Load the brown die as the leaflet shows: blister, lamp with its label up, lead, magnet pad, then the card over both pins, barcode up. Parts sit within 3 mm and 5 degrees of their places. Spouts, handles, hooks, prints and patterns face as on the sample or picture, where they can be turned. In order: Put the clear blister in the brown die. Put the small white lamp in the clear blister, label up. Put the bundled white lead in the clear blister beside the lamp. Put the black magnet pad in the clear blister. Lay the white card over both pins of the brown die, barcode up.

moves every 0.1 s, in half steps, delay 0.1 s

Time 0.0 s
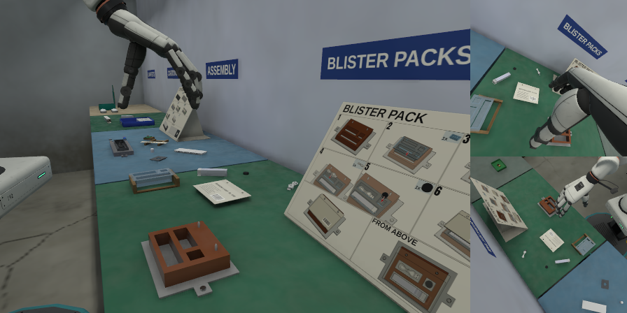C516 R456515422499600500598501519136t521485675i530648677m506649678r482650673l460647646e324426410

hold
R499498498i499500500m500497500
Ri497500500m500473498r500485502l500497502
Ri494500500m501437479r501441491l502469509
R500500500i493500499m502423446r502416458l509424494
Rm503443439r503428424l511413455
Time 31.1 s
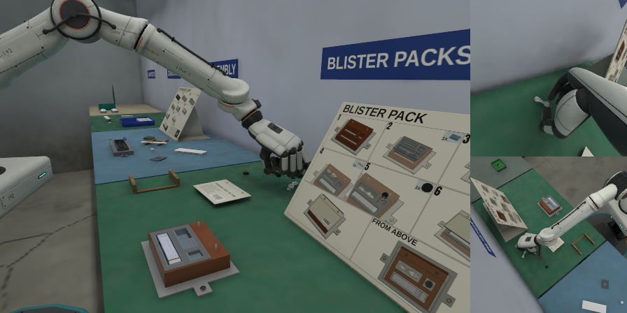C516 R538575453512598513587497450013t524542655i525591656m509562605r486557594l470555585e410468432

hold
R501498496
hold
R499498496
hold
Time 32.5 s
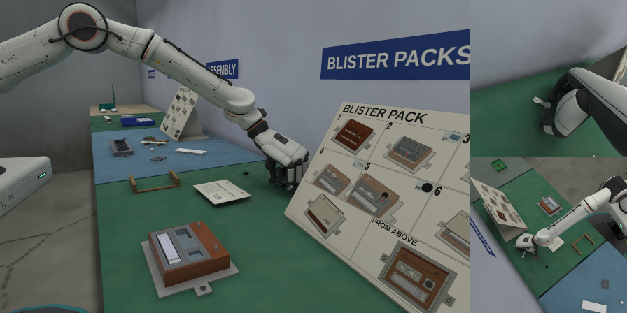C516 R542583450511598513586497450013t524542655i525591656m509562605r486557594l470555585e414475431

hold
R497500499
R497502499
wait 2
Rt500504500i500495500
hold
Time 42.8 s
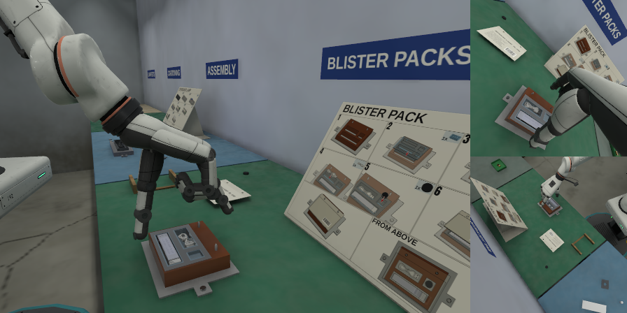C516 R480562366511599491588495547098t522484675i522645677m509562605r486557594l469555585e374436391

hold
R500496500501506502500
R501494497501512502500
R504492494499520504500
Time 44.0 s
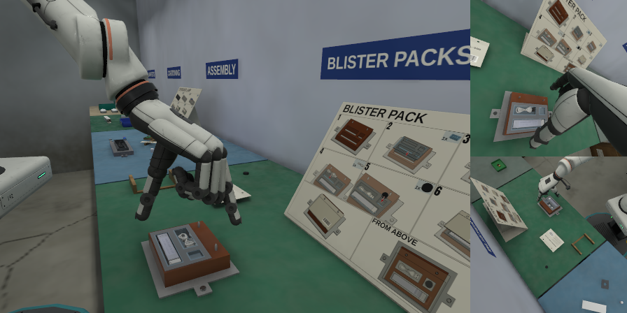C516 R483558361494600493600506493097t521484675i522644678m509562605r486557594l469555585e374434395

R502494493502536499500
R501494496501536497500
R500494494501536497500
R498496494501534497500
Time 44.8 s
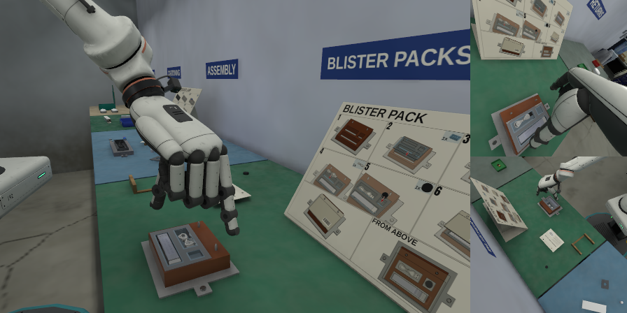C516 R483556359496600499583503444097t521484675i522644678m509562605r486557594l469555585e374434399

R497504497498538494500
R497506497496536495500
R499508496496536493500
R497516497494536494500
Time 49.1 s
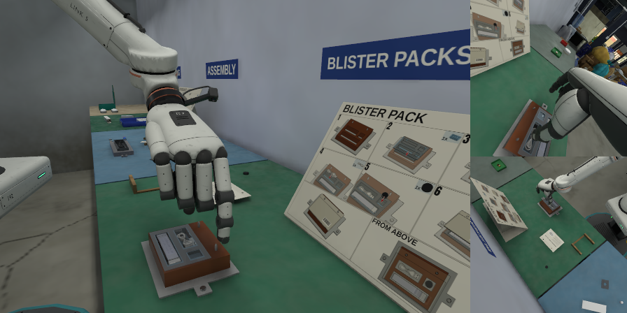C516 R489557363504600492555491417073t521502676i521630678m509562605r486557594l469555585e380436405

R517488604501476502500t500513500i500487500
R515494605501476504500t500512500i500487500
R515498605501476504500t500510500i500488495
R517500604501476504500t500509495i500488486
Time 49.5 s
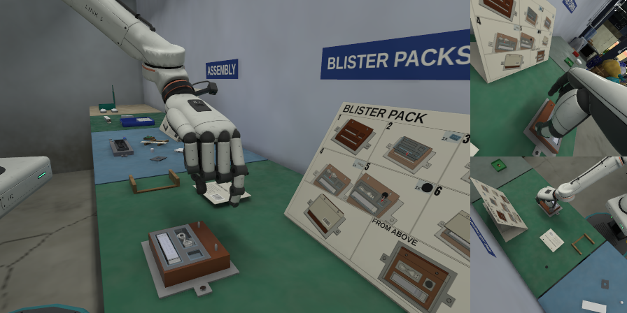C516 R493555386503600492569492428050t521517677i521614677m509562605r486557594l469555585e379436411

R516502602501478504500t500510488i502488479
R514504603501478504500t500509485i502490484
R515506605501478504500t500504490i502490492
R514508603501478504500t501504490i501495499
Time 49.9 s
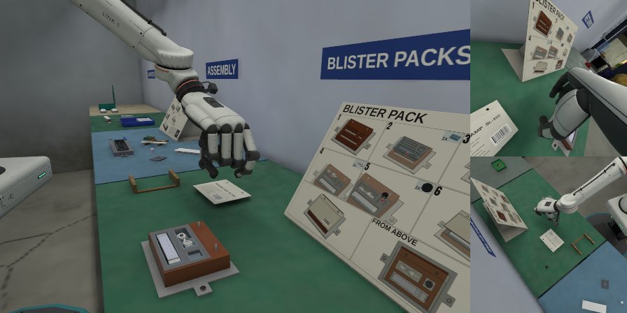C516 R497556408501600491580494440031t522528662i524599657m509562605r486557594l469555585e381437417

R512512603501478502500t502509492i501495500
R510514604501478502500t501505498i500499500
R512516601501478502500t500505500i501494498m500500499r500500498l501500498
R510518604501476502500t500498499i500498500m499500501r501500500l501500500
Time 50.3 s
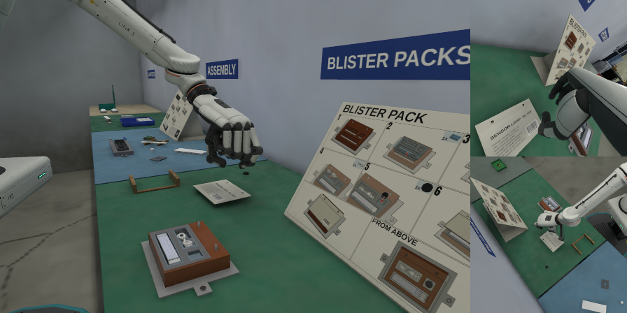C516 R500560431500600490589495455022t523535658i524594656m509562605r486557594l470555585e384440424

R509520600501478502500t501503497r500500501
R507520601501478502500t500499499i500498500m500500501r500500501
R506522599503478501500t501512496i502489496m500500496r499501497l500501497
R507524601503478501500t501505499i499500500m501500500r499500500l500501500
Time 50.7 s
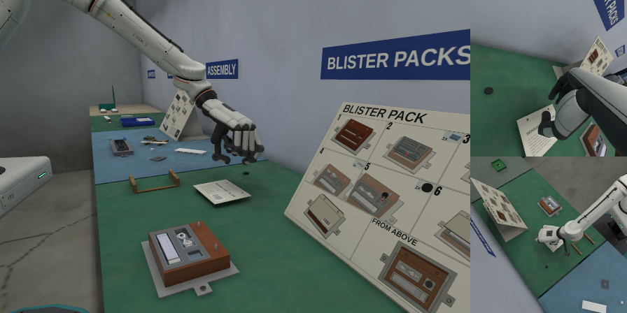C516 R502564453500599489595497470017t523537655i525589655m509562605r486557593l470555584e388445432

R507526601501478502500t501508498i500496499m500500499r500500498l500500499
R506526599500478500500t500499501i499506502m500500503r500500502l500499502
R507528594502478499500
R505526582502482499500
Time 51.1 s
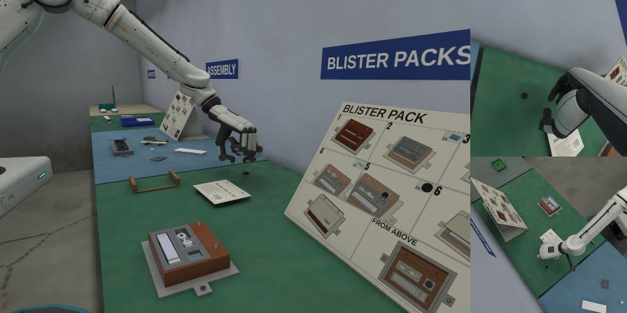C516 R504571475500599489599498486012t524542654i525590656m509562605r486557593l469555585e393452441

R504522558502488499500
R503518535502492499500
R502510512
R499502503502498499500
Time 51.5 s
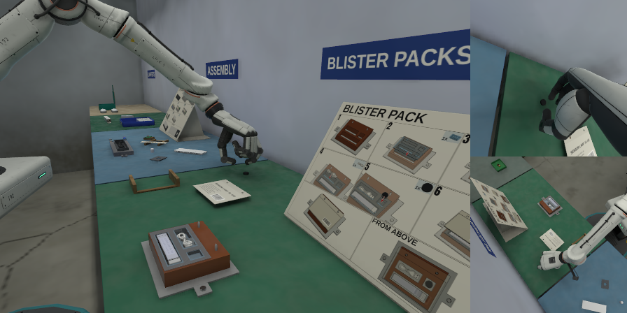C516 R505575484501599488600498493014t524541654i525592656m509562606r486557594l469555585e395456445

hold
R499496496
R501498496
R511502494
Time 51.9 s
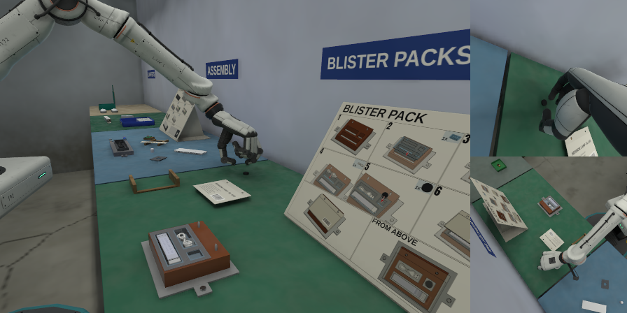C516 R505575484501599489600498493014t524541654i525592656m509562606r486557594l469555585e395456444

R521508493
R523520493
R519528494
R511528496
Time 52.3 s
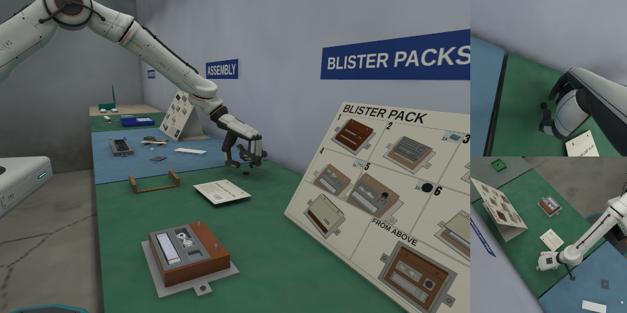C516 R509580483501599489600499493014t524541654i525592656m509562606r486557594l469555585e399460445

R503520497
R497510499
R497502499
hold
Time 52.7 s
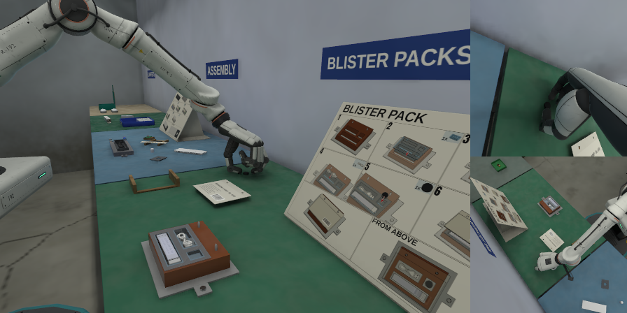C516 R510583483501599489600498493014t524541654i525592656m509562606r486557594l469555585e400462446

hold
hold
hold
R498498494
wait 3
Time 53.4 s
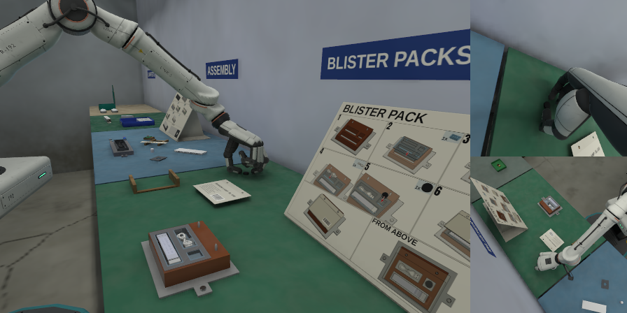C516 R510583483501599489600498493014t524541654i524592656m509562606r486557594l469555585e400462445

hold
R499500498i499501500
hold
Ri499501501
hold
Ri499501501
Rt500503500i500498501
Rt500505500i500496500
Ri500495500
Ri500495500
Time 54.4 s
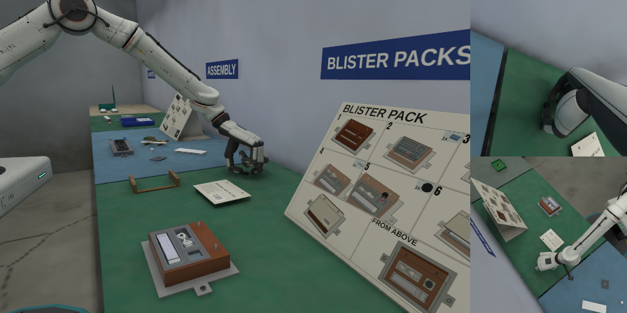C516 R510583483501599489600498493009t524545654i525589656m509562606r486557594l469555585e400462445

Rt500502500i500496500
R497500499i500496500
Rt500502500i500496500
Rt500503500i500496500
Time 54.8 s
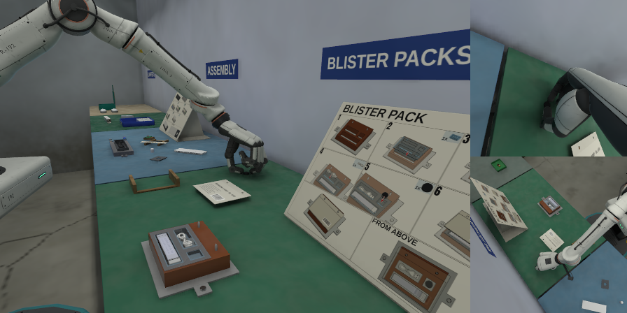C516 R510583483501599489600498493004t524547654i525584656m509562606r486557594l469555585e400462445

Rt500499501i500496501
Rt501500500i500500501
Rt500501499i500499499m500500497r500500497l501501497
Rm500499495r500500496l501501496
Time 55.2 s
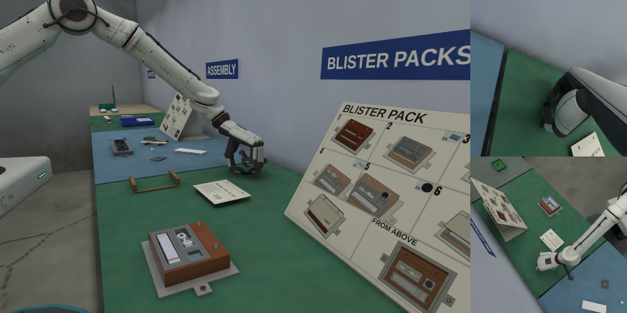C516 R510583483501599489600498493004t524547655i526583656m509562605r486557593l469555584e400462445

Rt500503499i500498499r500500496
Rm500500496r500500496l500501497
Rm500501497r500501497l500501497
R499498498m500501497r500501497
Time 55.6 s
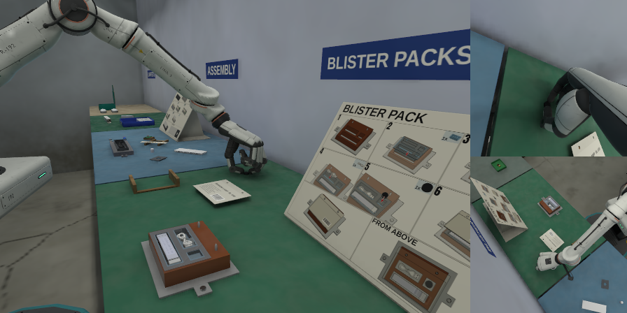C516 R510583483501599489600498493003t524548654i526583656m509561599r486557588l469557580e400462445

R498486494
R496470489501498502500
R497446470501492504500m500500499
R495432445502486508500
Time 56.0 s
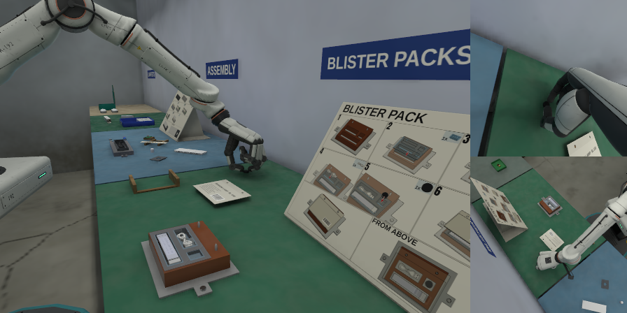C516 R510577480500599489600499496002t524549654i526582656m509562597r486558587l469557578e398458443

R493434418501482510500
R492446402502478512500i500498500
R489456392501476510500
R487464389501476508500
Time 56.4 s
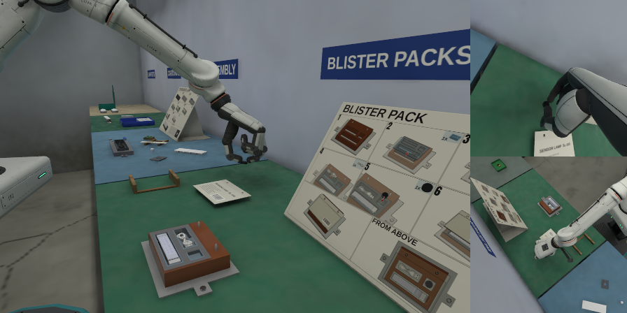C516 R507566461495599489599507512002t524549654i526582657m509562597r486558587l469557578e393448430

R485470387500476506500t500502500
R486474385500478506500
R484480385498478507500i500498499
R484484385497476505500i500497499
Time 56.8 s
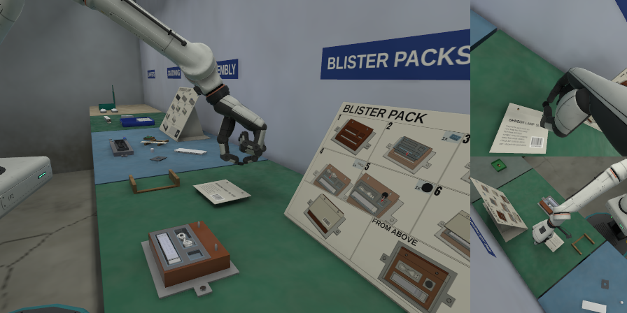C516 R504561437492599488595511529001t524549655i526582657m509562597r486558587l469557578e389442418

R483486388499476503500
R480492387498476501500
R476498386500474500500
R476502386500474500500
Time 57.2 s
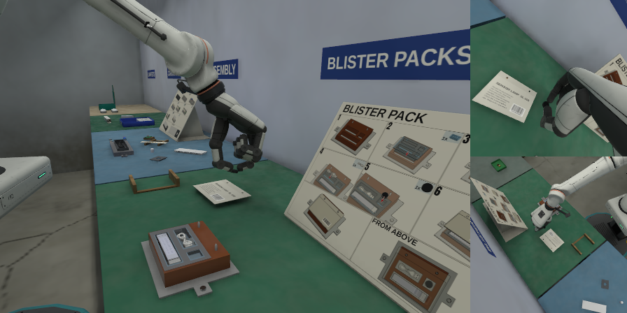C516 R500559413495599486588511546001t524549655i526582657m509562597r486558587l469557578e387440407

R474508386501474497500
R473512389501472497500
R471516390503472495500
R471520390504472494500
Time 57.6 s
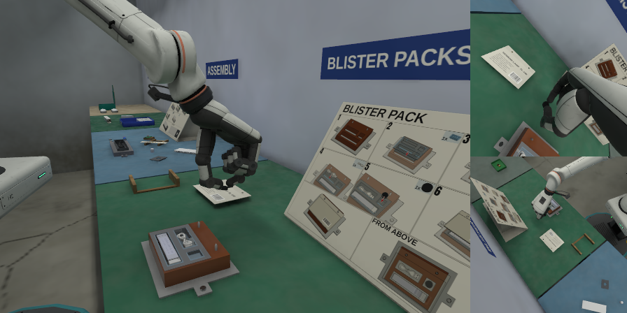C516 R495561389501599488577507563001t524549655i526582657m509562597r486558587l469557578e386441396

R469524390504470494500
R471524390505470496500
R473526395505474496500
R473528404503476497500
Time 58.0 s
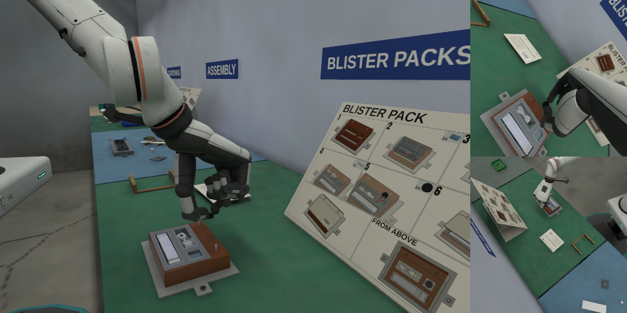C516 R489566366508599493563500578001t524549655i526582657m509562597r486558587l469557578e390448383

R479526429502482499500
R486520456502488499500
R493510483
R497502497
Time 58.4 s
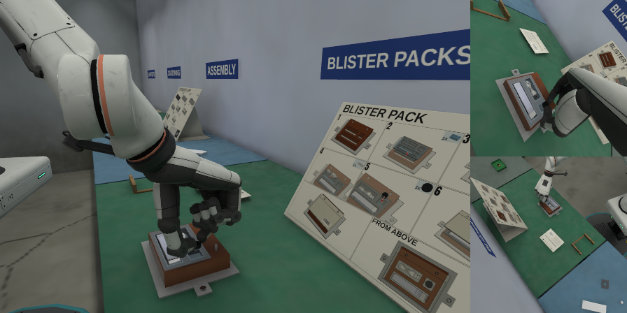C516 R486571355510599497554497584001t524549655i526582657m509562597r486558587l469557578e392454375

hold
hold
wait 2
R497496503
R497496505
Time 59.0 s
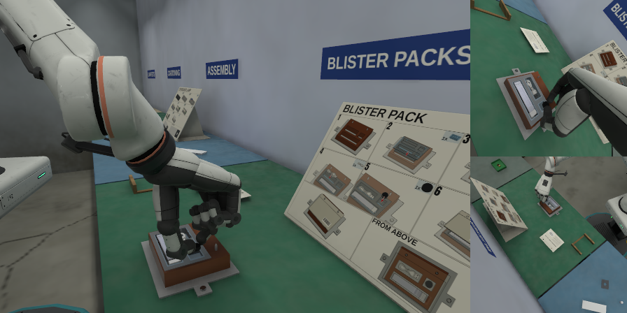C516 R486571355510599496555498584001t524549655i526582657m509562597r486558587l469557578e392453375

hold
hold
hold
R498504501
R499512498500498500500
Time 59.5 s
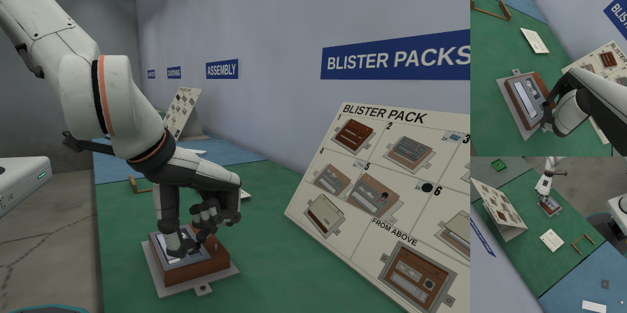C516 R486571356510599496555498584001t524549655i526582657m509562597r486558587l469557578e392453375

R499512498
R498508501500500500500
hold
hold
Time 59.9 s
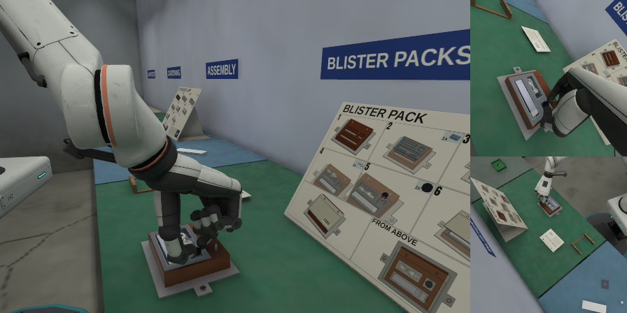C516 R486574355509599496554498584001t524549655i526582657m509562597r486558587l469557578e393455375

R498498501
hold
Ri500498499
Rt500501500i500499500
Rt500499500i500501500
Rt500498500i500502500
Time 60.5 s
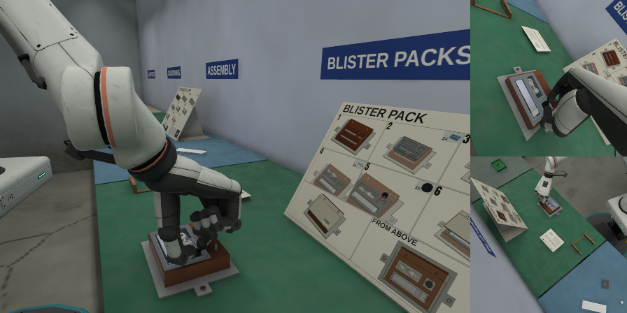C516 R486574355509599496554498584001t524549655i526582657m509562597r486558587l469557578e393455375

Rt500497500i500503500
Rt500494500i499507500m500500503r500500503l500500502
Rt500496500l501498504
Rm500500503
